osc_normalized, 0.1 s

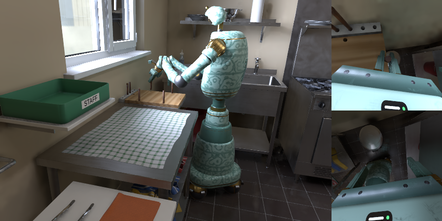R 466 -242 900, 0 0 -100, 0 -100 0, 110. L 558 72 981, 54 -19 -82, -34 -94 0, 13. Base. Camera -38 1885 1413, 23 -91 -34, -97 -26 3

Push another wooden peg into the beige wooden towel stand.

[0.000, 0.000, 0.000, 0.000, 0.000, 0.000, -1.00, 0.002, 0.000, -0.010, 0.000, 0.000, 0.000, 1.00, 0.000, 0.000, 0.000]
